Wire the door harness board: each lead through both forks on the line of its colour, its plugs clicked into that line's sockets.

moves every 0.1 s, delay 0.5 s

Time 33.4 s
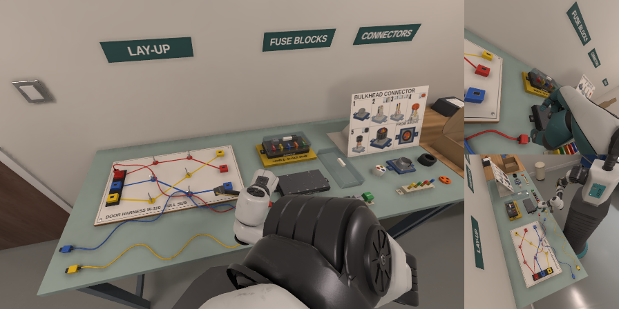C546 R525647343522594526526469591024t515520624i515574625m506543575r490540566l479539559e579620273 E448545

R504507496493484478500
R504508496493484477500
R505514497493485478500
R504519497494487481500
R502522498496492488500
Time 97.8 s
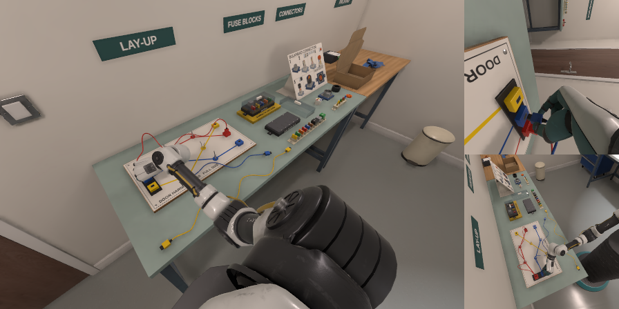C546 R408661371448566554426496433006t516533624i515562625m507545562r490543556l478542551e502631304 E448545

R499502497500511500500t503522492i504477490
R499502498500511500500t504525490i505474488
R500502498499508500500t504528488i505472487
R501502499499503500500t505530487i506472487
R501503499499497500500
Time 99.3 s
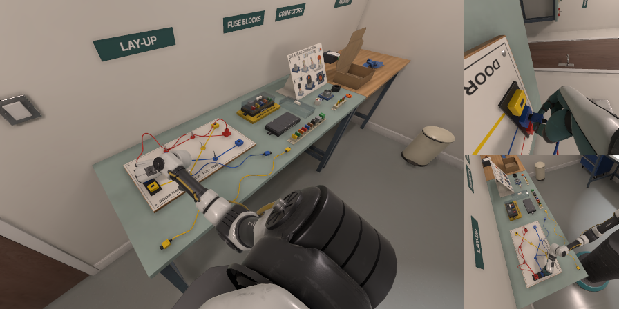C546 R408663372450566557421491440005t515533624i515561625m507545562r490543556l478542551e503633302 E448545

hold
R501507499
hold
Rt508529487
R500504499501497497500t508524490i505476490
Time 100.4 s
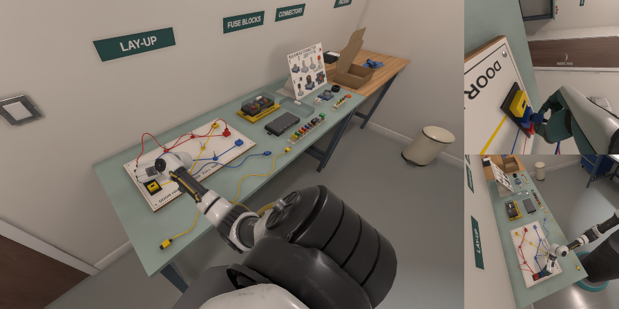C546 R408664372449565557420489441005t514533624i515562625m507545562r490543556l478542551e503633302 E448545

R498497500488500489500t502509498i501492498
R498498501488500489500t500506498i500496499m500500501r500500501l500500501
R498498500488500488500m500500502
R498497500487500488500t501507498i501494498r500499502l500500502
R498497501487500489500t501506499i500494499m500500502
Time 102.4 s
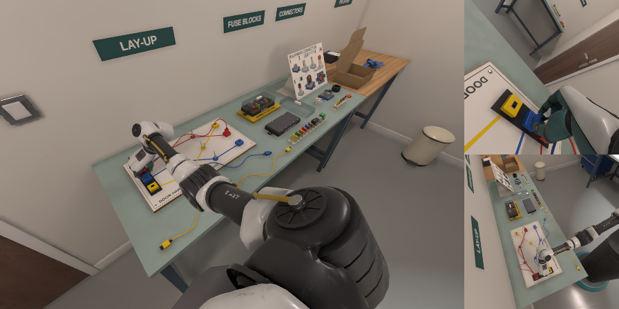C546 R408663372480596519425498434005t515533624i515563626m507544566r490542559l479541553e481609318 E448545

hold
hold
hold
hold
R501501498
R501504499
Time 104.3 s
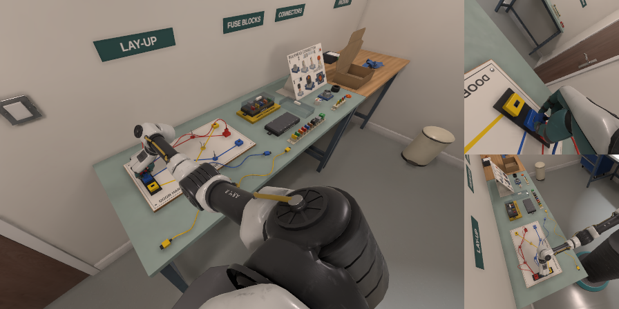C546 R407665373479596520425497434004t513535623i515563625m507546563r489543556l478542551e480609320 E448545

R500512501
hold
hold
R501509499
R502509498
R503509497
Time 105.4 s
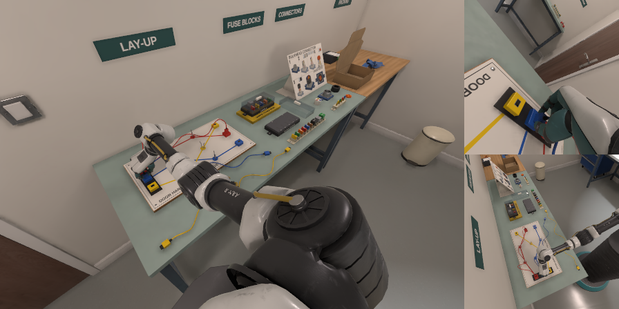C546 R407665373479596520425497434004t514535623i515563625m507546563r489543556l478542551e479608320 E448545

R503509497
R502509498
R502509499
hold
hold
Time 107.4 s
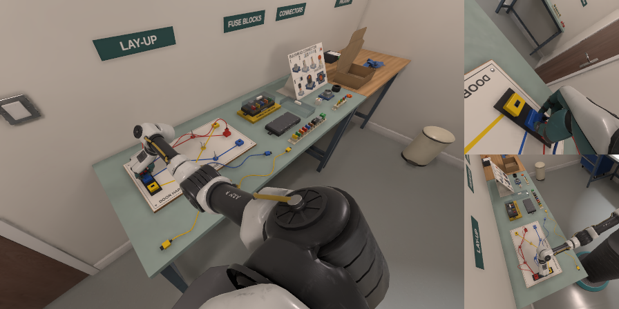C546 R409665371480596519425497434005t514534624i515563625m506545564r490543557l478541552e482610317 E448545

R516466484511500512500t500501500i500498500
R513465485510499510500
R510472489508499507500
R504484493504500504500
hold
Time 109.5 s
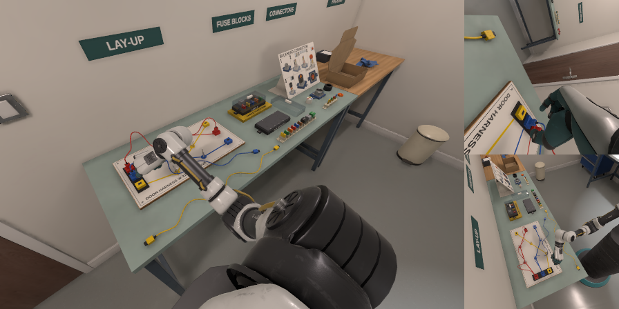C546 R418646363458582540426494433024t515519624i515574626m506544574r490540566l478539559e503631308 E448545

hold
hold
hold
hold
hold
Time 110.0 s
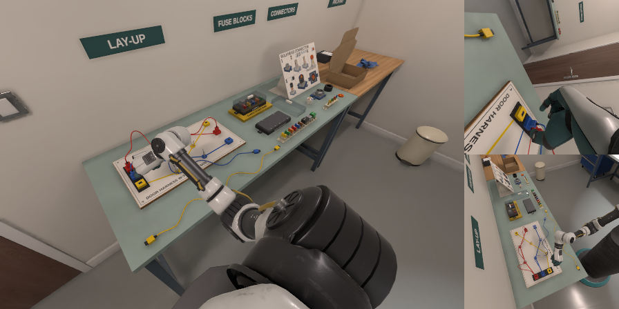C546 R419647362459582539426495433024t515519624i515574626m506544574r490540566l478539559e507630307 E448545

hold
R512499503501505500500
R524500509502510500500
R539501516503517499500
R549502521504522499500
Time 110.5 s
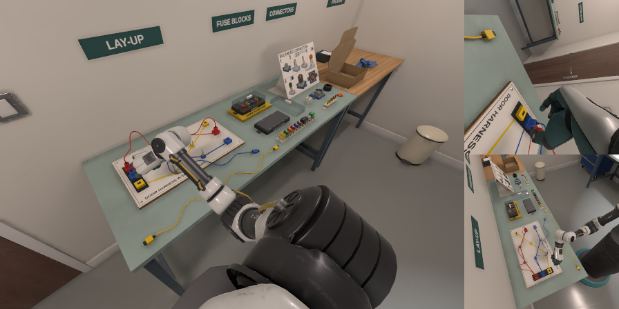C546 R418647362459582539426495433024t515519624i515574626m506544574r490540566l478539559e506630307 E448545

R555503524505525499500
R556503524505525499500
R555502524505525498500
R554502524505524498500
R553503525505525498500
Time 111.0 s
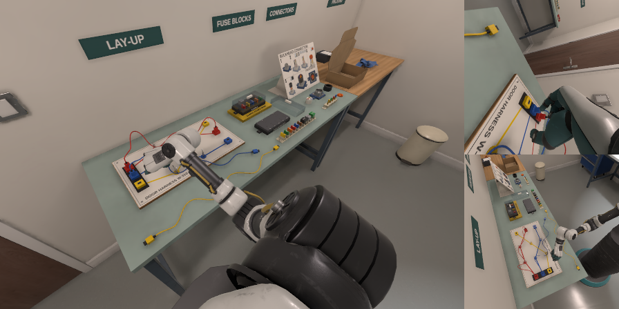C546 R429648367467581548416497446024t515519624i515574626m506544574r490540566l478539559e515632307 E448545

R553503525505525499500
R554503525505525499500
R554503525505525498500
R554504526505525498500
R553504527505525498500
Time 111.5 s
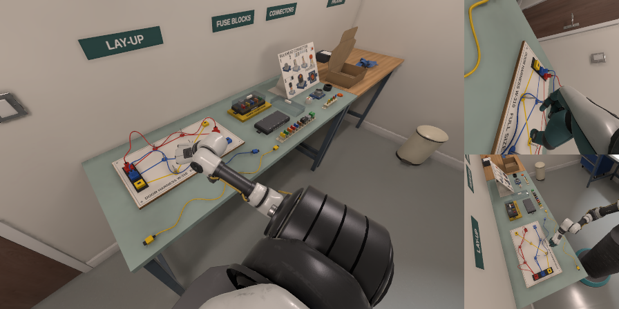C546 R458649381493577563401502486024t515519624i515574626m506544574r490540566l478539559e541630307 E448545

R554503527505525498500
R554503527505526498500
R555503527505526498500
R554505526505525499500
R548509524505522499500
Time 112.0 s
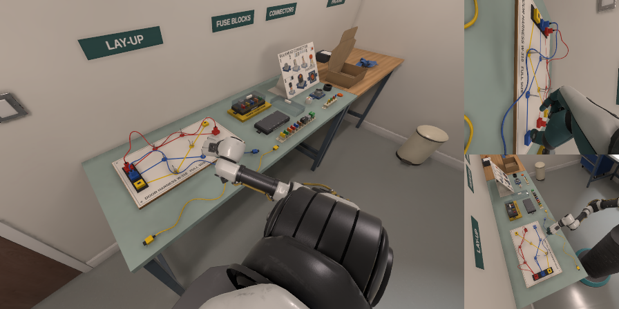C546 R486651394522572566404503528024t515519624i515574626m506544574r490540566l478539559e560621309 E448545

R539515520504519499500
R524519511502512499500
R508518504
R500511499
hold
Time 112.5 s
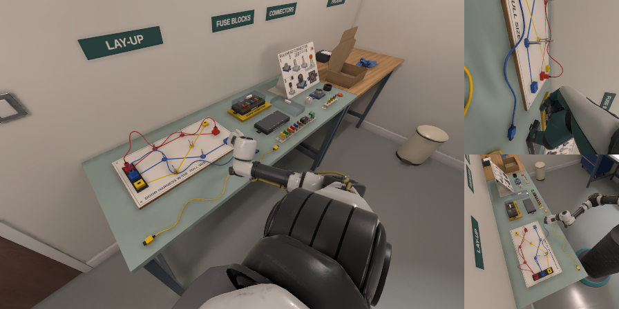C546 R514654408550566556425501566024t515519624i515574626m506544574r490540566l478539559e568612313 E448545

hold
hold
hold
hold
R499499500
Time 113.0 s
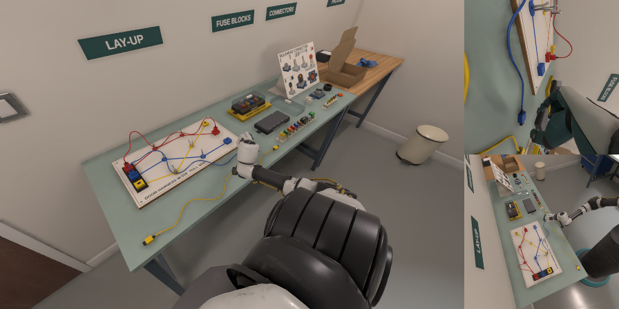C546 R523661412558564550435500576024t515519624i515574626m506544574r490540566l478539559e564617311 E448545

hold
R498498500
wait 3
R499501502500505500500t500504499i500496499
R499503505500511500500t501515497i502485497m500500498r500500498l501500499
R498506509500519500500t500505499i500495499m499500500r501500500l501500500
R497508511501523499500t501515496i502485496m500500498r500500498l500500499
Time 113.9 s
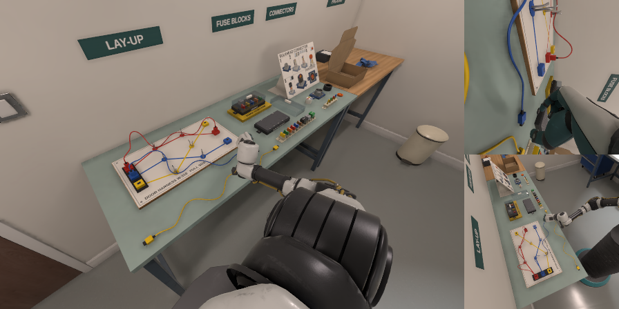C546 R522662412558565550434500576024t515519624i515574626m506544574r490540566l478539559e563617311 E448545

R498512512500523499500t499495502i498506502m500500501r500500501l500500501
R502515510500520499500
R506517507500512500500i498509502m500500502
R508517503501505500500
R507513501
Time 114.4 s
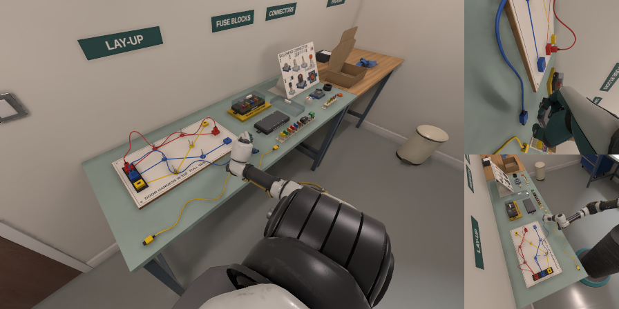C546 R523664414566565539449500586010t516529623i516565624m506544573r490540565l479539559e554622311 E448545

R505508500
R501503499500500500500
hold
hold
hold
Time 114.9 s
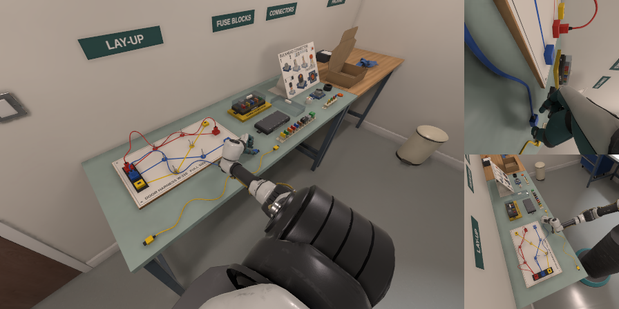C546 R525672418573564522471500596017t515524625i515569625m506544574r490540566l479539560e535627314 E448545

hold
hold
R501498499
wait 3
Rt500507500i500495500
hold
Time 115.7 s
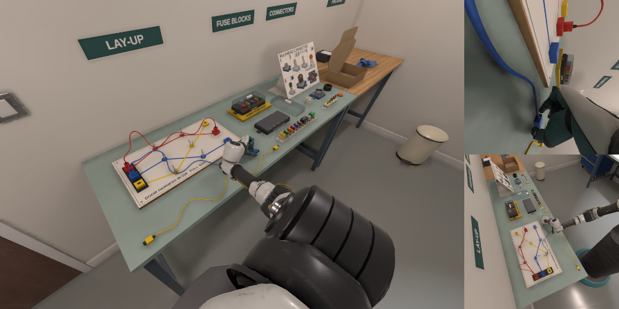C546 R526674418573564522471500596017t515524625i515570625m506544574r490540566l479539560e534627314 E448545

Rt500507500i500495500
Rt500505500i500495500
Rt501505500i501495500
Rt501505499i501495499
Rt502517494i503484494m500500497r500500498l500500498
Rt503527488i504474488r500500497
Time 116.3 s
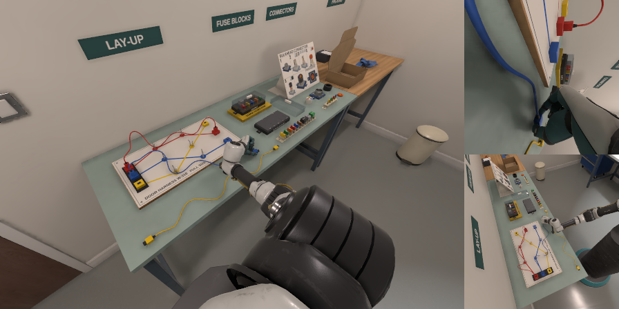C546 R526674418573564522471500596010t514530625i515566625m506544574r490540566l479539560e534627314 E448545

Rt503530486i505471487m500500497r500500497l501500497
Rt504530487m500500497r500500497
Rt510527488m500500497r500500497l501501498
Rt514527488m500500497r500500497l501500498
Rm500500497r500500497l500500498
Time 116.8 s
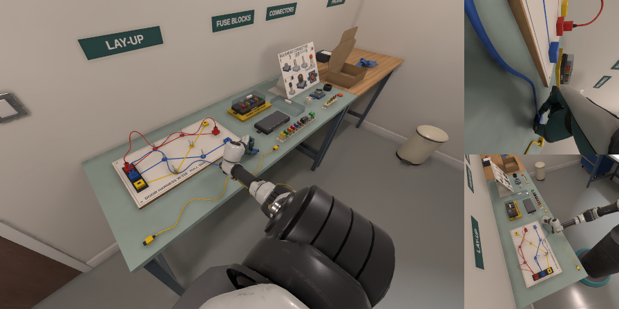C546 R526674418573564523471500596005t515533625i517563625m506544573r490541565l479539559e534627314 E448545

hold
Rt505530487m500500497r500501497l500500498
R500495499
R500485499t505529487m500500497l500501498
R500471499
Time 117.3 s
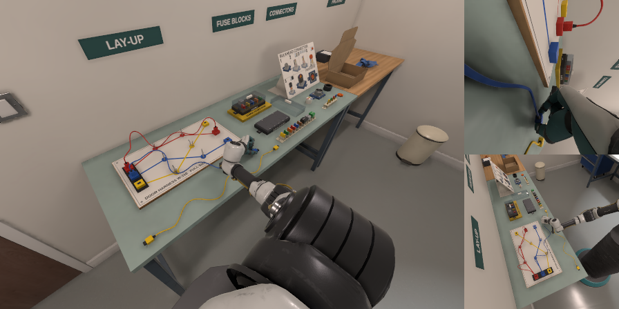C546 R526674418573564523471500596004t514534624i516562625m506544568r490540560l479540555e534627314 E448545

R500455499m500501498r499501499
R498445499501502502500
R496442501503505507500t503529487r500501499l500501499
R493449502505509513500
R491464504506513518500
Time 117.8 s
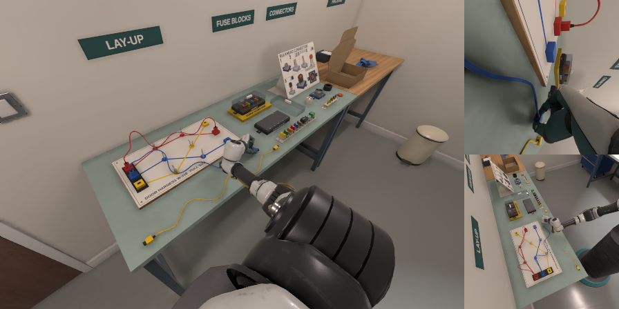C546 R526671418573564522471500596004t517534624i516562625m506544564r490541557l479540552e535627314 E448545

R490478504507515521500
R489487504508516522500
R489490504508516523500
R490491504508515522500
R491490503508515522500
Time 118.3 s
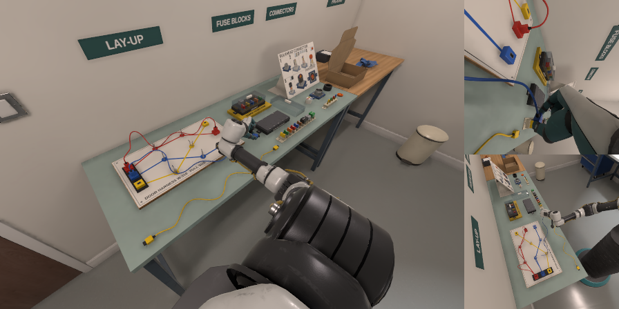C546 R524647418567572520479492597005t517534624i516562625m506545562r490542556l478542551e544620319 E448545

R490490503508515522500
R490491503508516522500
R490492503507516522500t502529487r499501500
R490492502508516522500
R490492502508515522500
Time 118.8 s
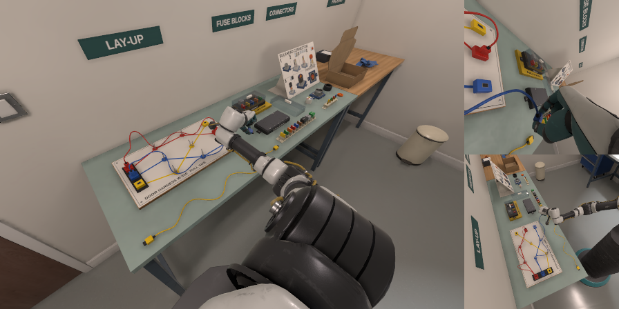C546 R518642421540590516511478597005t517534624i516562625m506545562r490542556l478542551e543617323 E448545

R491492502508515522500
R491492502508515523500
R490492502508516523500
R489493502508516523500
R489493502508515522500
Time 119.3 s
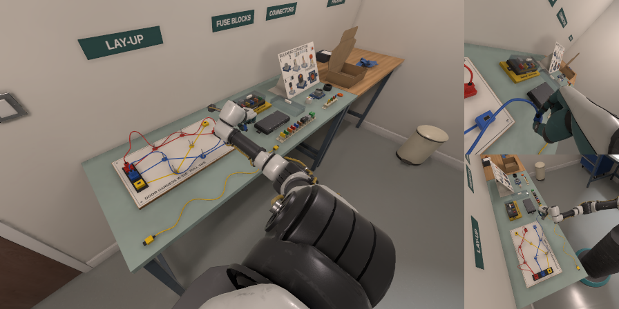C546 R512639423508597523546476586004t516534624i516562625m506545562r490543556l478542551e543615325 E448545

R489494502508515522500
R490500501507514521500
R491515501506512518500
R494530500505509513500
R497541500503505507500
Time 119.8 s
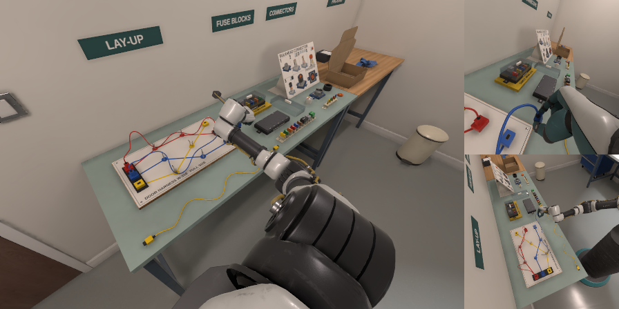C546 R506636425479590537573489567004t516534624i516562625m506545562r489543556l478542551e544614326 E448545

R499541499
R500534499
R500523498
R500511498t502529488i505471487
hold
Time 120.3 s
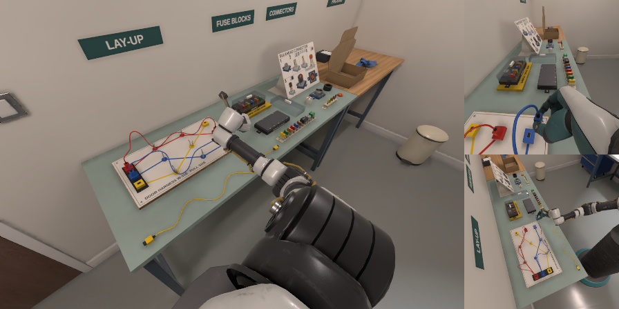C546 R501643427463577552586507551004t516534624i516562625m506545562r489543556l478542551e542618323 E448545

hold
R493501505501494497500
R486504511503488495500
R481506515504485494500
R483506514503486494500
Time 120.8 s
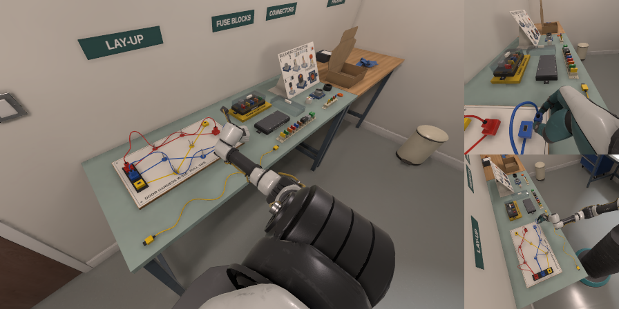C546 R501656427462576553586508550005t516534624i516562625m506545562r489543556l478542551e538623318 E448545

R488507509502490496500
R494509503
R499509499502498499500
R500506498502499499500
R500504498502500499500
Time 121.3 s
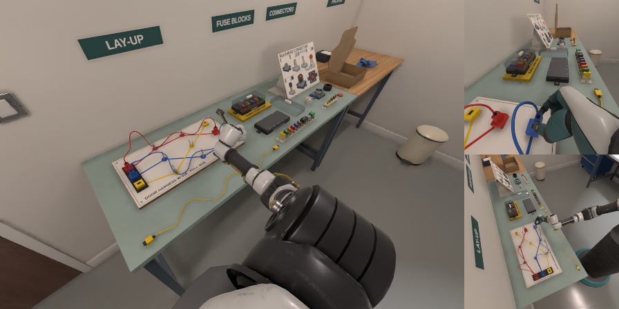C546 R496659431460577549578500563005t515534624i516562625m506545562r489543556l478542551e534623319 E448545

R500504498501500499500
R501504499500496499500
R501504499500492499500
R502503500500489499500
R502503500500489500500
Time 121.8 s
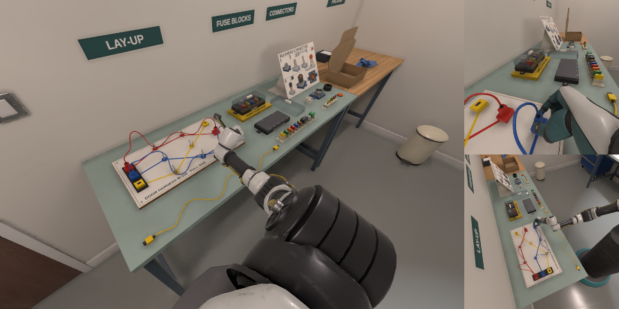C546 R494663433459577549573496569005t515534624i516562625m506545562r489543556l478542551e530623320 E448545

R501503499499493500500
hold
R499504498500503499500
R499505498500507499500
Rt499529487
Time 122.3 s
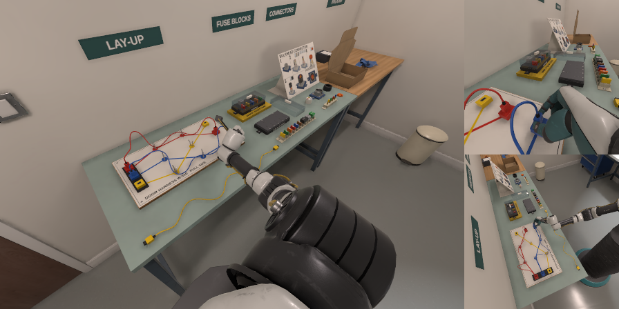C546 R494663434455577545565494576005t517534624i516562625m506545562r489543556l478542551e532623320 E448545

R499504498
hold
hold
R499507498500499499500
R499510497501497498500
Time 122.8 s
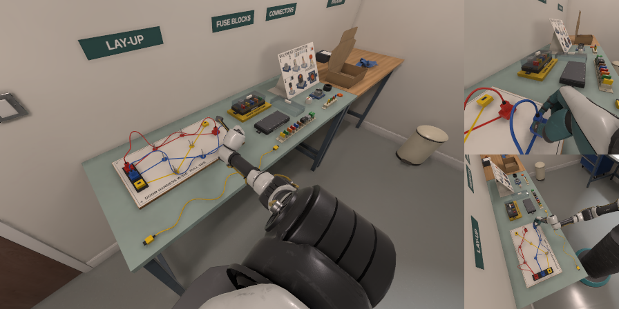C546 R494663434455577546565493575005t518534624i515562625m506545562r489543556l478542551e533623320 E448545

R499510496
hold
hold
R499509498t498528487i505470486
hold
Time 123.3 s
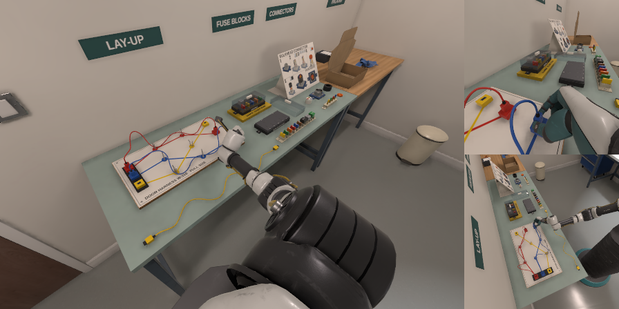C546 R494664434456577547565492576004t517534624i515562625m506545562r489543556l478542551e532624320 E448545

R499506498497504501500t497523491i504475490
R500500499495511504500t496519493i502478492
R500498499494513505500t496517494i503481493
R499498499t497515495i503483494
R499498499495503498500t499515495i503484494
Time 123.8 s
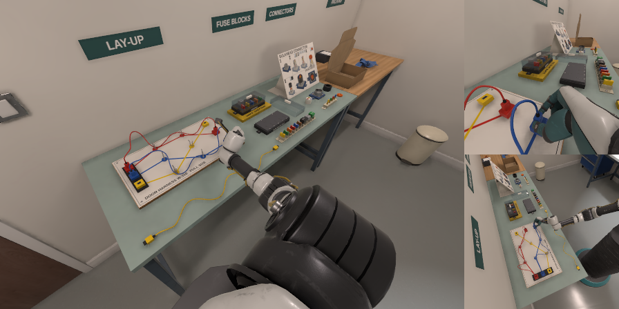C546 R494664434456576547564490576004t517534624i517562625m506545562r489543556l478542551e532624319 E448545

R499498500491501492500t500514495i502486495
R498497501487500488500t500513496
R498497501485500487500i501488496
R498497501485500486500t500513496
R498497501485500486500
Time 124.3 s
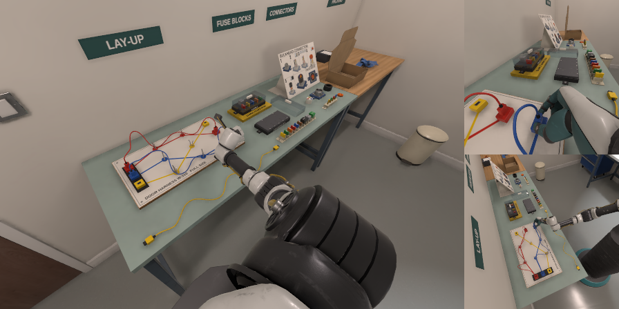C546 R494663433458577548573498568005t514533624i516562625m506545562r489543556l478542551e530623319 E448545

R498498499488500489500
R499498498
Rt500512497i502489497
R501498498500500500500
Rt500512496
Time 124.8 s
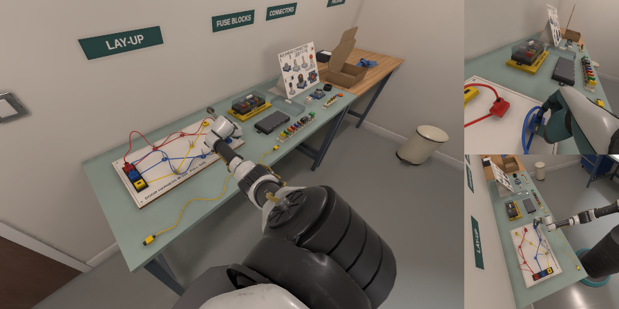C546 R494663434475592529573498568006t514532624i516562625m506545562r489543556l478542551e518618325 E448545

hold
Rt501516495i502485495m500500501
Rt503526490i504475489m500500502r500500501l501500501
R500498498t504534484i506467483m500500501
Rt504534484
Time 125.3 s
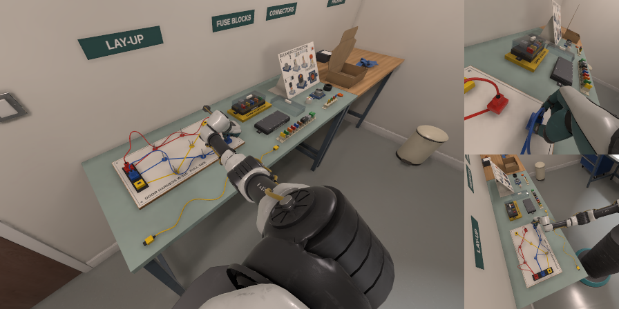C546 R494663434482596521573498568006t514532625i516562625m506545562r489543556l478542551e511613329 E448545

Rt504535484r500500499
Rl500500499
Rm500501499
hold
R500500498
R499503498
R499506497
R499509497
R499511497
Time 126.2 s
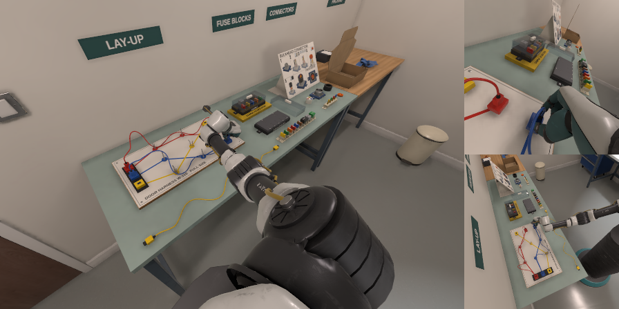C546 R494663434482596521573498568005t514534624i515562625m507545563r490543556l478542551e511613329 E448545

R498514497
R499515497
Rt505535483i506468484
hold
hold
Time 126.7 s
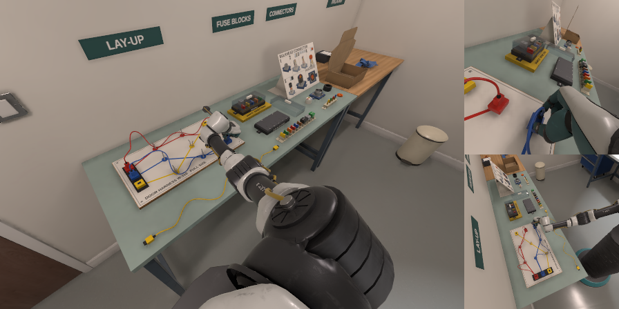C546 R493664435482596523573498568005t514534624i515562625m507546562r490543556l478542551e510613330 E448545

R499513497
hold
hold
hold
R497506498
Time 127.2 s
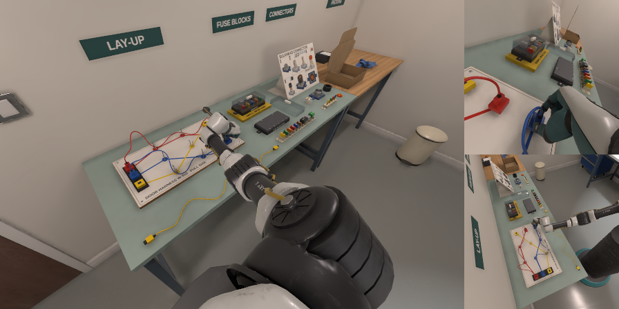C546 R493665435482596523573497568005t515533624i516561624m507546562r490543556l478542551e509612331 E448545

R496506499
R496506500
hold
hold
R497507498
R498507497
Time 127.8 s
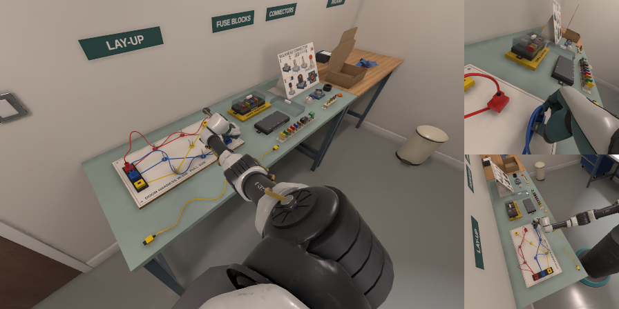C546 R493666435482596522573498568005t515534624i516562625m507546562r490543556l478542551e508612330 E448545

R499507496
R500507495
R500506495
R500506495
R500506495
